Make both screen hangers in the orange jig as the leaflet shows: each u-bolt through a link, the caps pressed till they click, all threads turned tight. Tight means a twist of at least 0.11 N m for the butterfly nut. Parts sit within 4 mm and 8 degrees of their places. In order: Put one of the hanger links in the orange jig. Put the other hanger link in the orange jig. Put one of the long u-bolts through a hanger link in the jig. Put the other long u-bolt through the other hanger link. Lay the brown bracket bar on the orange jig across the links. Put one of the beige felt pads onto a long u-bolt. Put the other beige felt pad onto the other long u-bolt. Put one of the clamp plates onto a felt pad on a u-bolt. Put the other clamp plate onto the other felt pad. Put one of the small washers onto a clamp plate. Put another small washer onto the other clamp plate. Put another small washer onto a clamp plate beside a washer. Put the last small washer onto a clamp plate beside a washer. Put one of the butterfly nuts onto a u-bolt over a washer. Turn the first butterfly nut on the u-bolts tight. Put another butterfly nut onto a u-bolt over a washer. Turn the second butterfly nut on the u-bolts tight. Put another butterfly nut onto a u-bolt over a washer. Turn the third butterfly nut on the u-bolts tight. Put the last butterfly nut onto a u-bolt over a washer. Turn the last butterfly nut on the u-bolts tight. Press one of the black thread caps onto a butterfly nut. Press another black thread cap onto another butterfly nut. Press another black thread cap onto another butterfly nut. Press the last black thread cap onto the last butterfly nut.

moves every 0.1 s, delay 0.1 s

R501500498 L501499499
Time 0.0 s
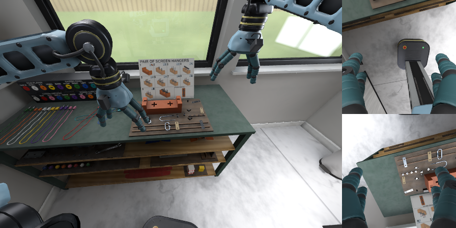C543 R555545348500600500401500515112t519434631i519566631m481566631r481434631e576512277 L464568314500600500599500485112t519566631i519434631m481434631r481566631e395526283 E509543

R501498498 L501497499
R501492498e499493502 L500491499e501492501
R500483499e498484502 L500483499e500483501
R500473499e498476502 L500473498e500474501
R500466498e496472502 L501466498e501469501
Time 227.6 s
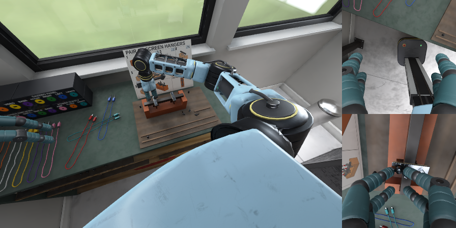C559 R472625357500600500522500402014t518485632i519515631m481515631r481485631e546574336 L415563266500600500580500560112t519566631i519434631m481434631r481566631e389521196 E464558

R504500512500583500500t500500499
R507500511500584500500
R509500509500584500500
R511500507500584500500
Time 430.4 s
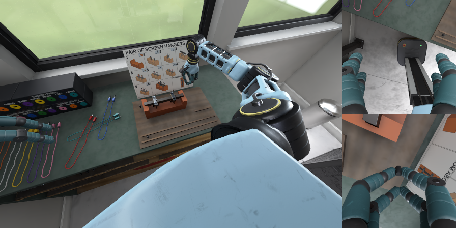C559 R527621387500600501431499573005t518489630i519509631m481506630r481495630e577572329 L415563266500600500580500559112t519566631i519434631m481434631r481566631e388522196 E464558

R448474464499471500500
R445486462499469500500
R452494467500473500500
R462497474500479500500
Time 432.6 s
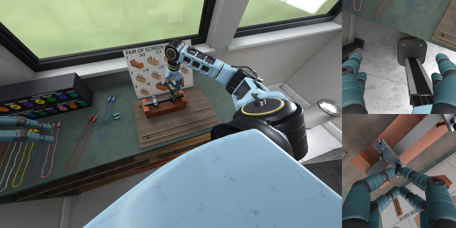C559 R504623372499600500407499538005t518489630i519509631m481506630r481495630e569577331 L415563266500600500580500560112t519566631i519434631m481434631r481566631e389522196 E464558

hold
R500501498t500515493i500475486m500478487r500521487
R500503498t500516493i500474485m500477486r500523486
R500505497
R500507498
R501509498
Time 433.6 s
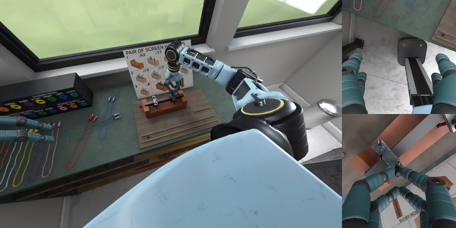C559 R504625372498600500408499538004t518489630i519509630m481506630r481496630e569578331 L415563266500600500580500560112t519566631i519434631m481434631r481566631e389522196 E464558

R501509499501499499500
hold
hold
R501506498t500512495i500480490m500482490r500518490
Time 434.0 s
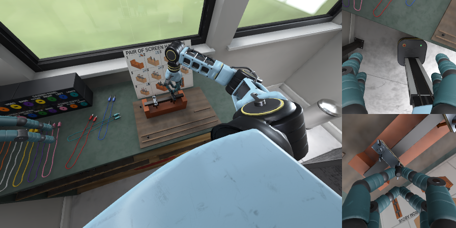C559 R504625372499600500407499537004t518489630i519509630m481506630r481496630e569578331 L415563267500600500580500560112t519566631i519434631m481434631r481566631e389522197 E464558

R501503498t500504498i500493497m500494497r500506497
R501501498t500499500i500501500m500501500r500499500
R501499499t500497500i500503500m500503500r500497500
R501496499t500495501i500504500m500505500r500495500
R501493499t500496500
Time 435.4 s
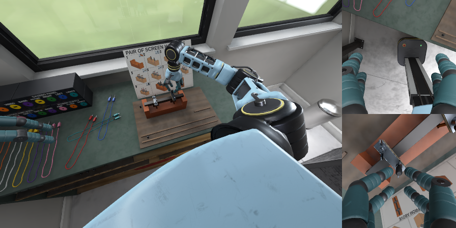C559 R504623371499600500407499537017t519484631i519516631m481517631r481484631e569577331 L415563266500600500580500560112t519566631i519434631m481434631r481566631e389522196 E464558

R494478499500495500500
R486475496500488500500
R468479492500472500500
R450488488500457500500
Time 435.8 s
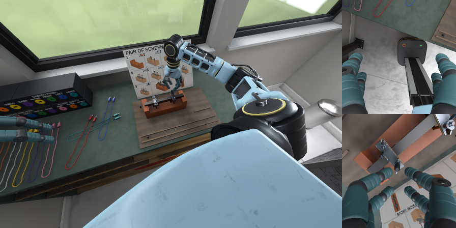C559 R502618371499600500406499533018t518483631i519517631m481517631r481483631e567576332 L415563266500600500580500560112t519566631i519434631m481434631r481566631e388522196 E464558

R435494486500445500500
R428498484500438499500
R425498484501436500500
R425499483501435500500
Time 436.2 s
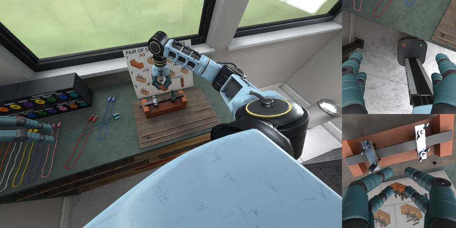C559 R483615367500600499403500475018t518483631i519517631m481517631r481483631e548576336 L415563266500600500580500559112t519566631i519434631m481434631r481566631e389522196 E464558

R426500483501435501500
R427504483501435501500
R433517484501441501500
R442533487501449501500
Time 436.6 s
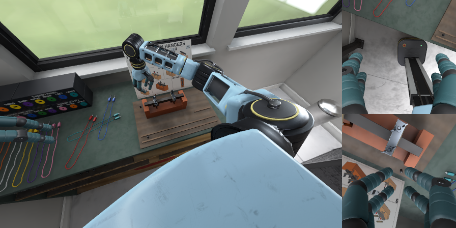C559 R462615363500600499435499424018t518483631i519517631m481517631r481483631e533573335 L415563266500600500580500559112t519566631i519434631m481434631r481566631e389522196 E464558

R460550491501464501500
R477559494501478501500
R491556497
R498546498
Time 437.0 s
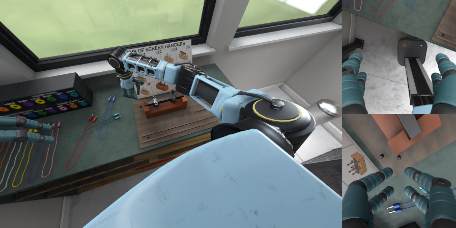C559 R447630359501600499477499403018t518483631i519517631m481517631r481483631e517575329 L416563266500600500580500559112t519566631i519434631m481434631r481566631e389522196 E464558

R501530499
hold
hold
hold
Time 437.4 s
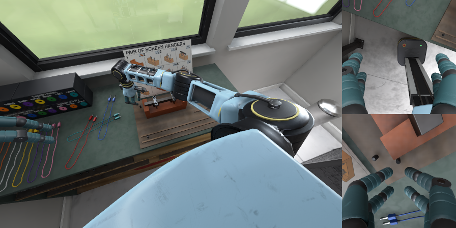C559 R446640359500600500479500402018t518483631i519517631m481517631r481483631e516577327 L415563266500600500580500559112t519566631i519434631m481434631r481566631e389522196 E464558

hold
R502500500
R502501500
R502509500
R503518500
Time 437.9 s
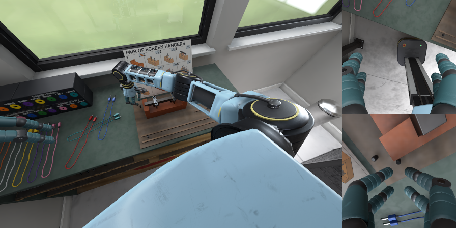C559 R446640359500600500479500402018t518483631i519517631m481517631r481483631e516578327 L415563266500600500580500560112t519566631i519434631m481434631r481566631e389522196 E464558

R503525500
R503528500
R502524500500500500500
R501518499
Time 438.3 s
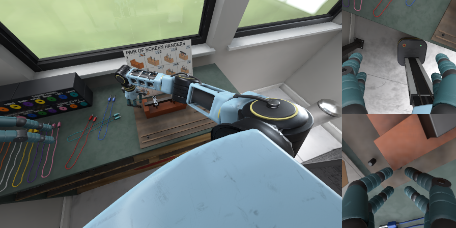C559 R447648359500600500479500402018t518483631i519517631m481517631r481483631e514580325 L415563266500600500580500560112t519566631i519434631m481434631r481566631e389522196 E464558

R501511499
hold
hold
hold
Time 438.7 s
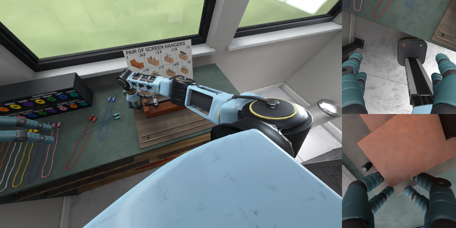C559 R447652359500600500479500402018t518483631i519517631m481517631r481483631e513580324 L415563266500600500580500559112t519566631i519434631m481434631r481566631e389522196 E464558

Rt500505500i500495500m500495500r500505500
hold
Rt500505500i500495500m500495500r500505500
Rt500505500i500495500m500495500r500505500
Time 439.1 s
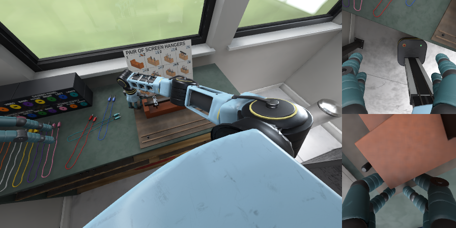C559 R447652359500600500479500402009t518487631i519513631m481513631r481487631e513580324 L415563266500600500580500560112t519566631i519434631m481434631r481566631e389522196 E464558

Rt500505500i500495500m500495500r500505500
Rt501500500i500499500m500495500r500505500
Ri500500499m500495500r500505500
Rt500499499m500495500r500505500
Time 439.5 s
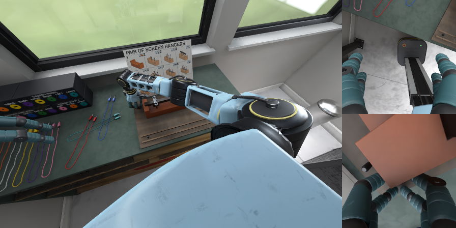C559 R447652359500600500479500402008t519488632i519512632m481508631r481492631e513580324 L415563266500600500580500560112t519566631i519434631m481434631r481566631e389522196 E464558

Rt500508497i500490496m500494497r500506497
Rt500513495i500483493m500488493r500513493
Rt500515494i500478490m500483489r500518489
hold
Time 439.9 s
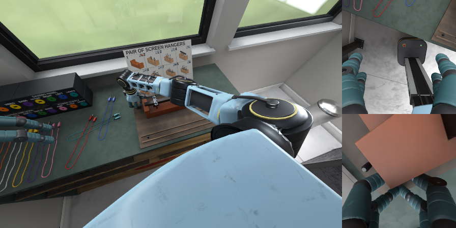C559 R446652359500600500479500402005t519490631i519511631m481506630r481495630e513580324 L415563266500600500580500560112t519566631i519434631m481434631r481566631e389522196 E464558

Rm500484491
Rr500516491
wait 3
R502499499
R503499500
hold
hold
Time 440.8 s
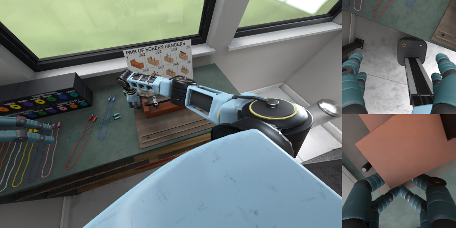C559 R447652360500600500479500402004t519490631i519511631m481506630r481495630e513580324 L415563266500600500580500560112t519566631i519434631m481434631r481566631e389522196 E464558

R502499499
hold
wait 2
R501492499
R501484499
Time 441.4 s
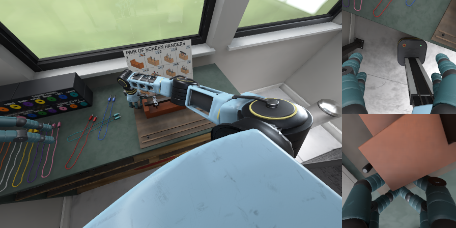C559 R447652360500600500479500402004t519490631i519511631m481506630r481495630e514581324 L415563266500600500580500560112t519566631i519434631m481434631r481566631e389522196 E464558

R501469499e507490511
R502456499
R502442499
R503432500500502500500
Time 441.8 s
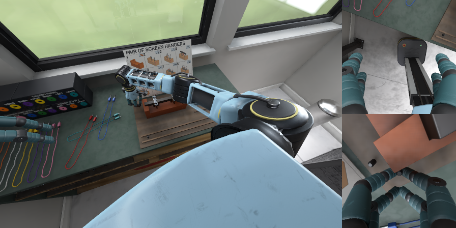C559 R447642359500600500479500402004t519490631i519511631m481506630r481495630e517577328 L415563266500600500580500560112t519566631i519434631m481434631r481566631e389522196 E464558

R508428500500509500500
R515430501500520499500
R525447502499537500500
R535466503499552500500
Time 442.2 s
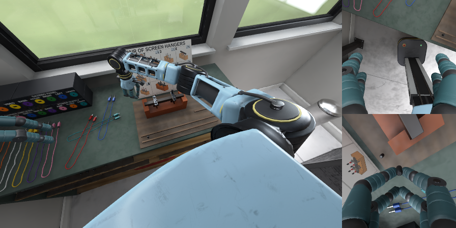C559 R449621360500600501468501405004t519490631i519511631m481506630r481495630e522571333 L415563266500600500580500560112t519566631i519434631m481434631r481566631e389522196 E464558

R542484504499562500500
R545493505499567499500e537510506
R546498505499569499500
R545499505499570499500
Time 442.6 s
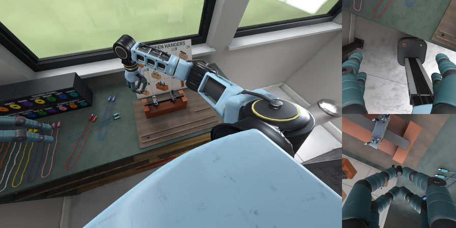C559 R459615361500600500423500436004t519490631i519511631m481506630r481495630e530574335 L415563266500600500580500560112t519566631i519434631m481434631r481566631e389522196 E464558

R544500504500567500500e538506502
R541499504500563500500i501479490e536503502
R535499503500552500500i501479490e530501501
R526499502499540500500i501479490e521502500
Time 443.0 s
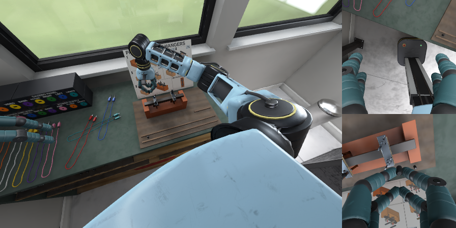C559 R474615363500600500401500510004t519490631i519511631m481506630r481495630e545577336 L415563266500600500580500560112t519566631i519434631m481434631r481566631e389522196 E464558

R516500501499524499500i501479490
R508500500500513499500i501479490
R504500500500505499500i501479490
Ri502479490
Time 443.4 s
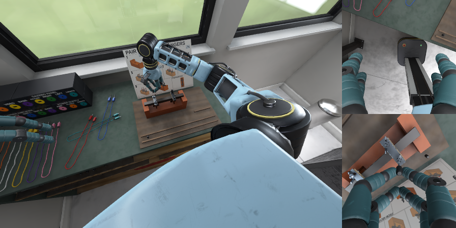C559 R479615363500600500407500537004t519490631i519511631m481506630r481495630e548577336 L415563266500600500580500560112t519566631i519434631m481434631r481566631e389522196 E464558

R501499499i502479490
Ri502479490
Ri502479490
Ri502479490
R500500499i502479490
Ri502479490
R500500499i502479490
Ri502479490
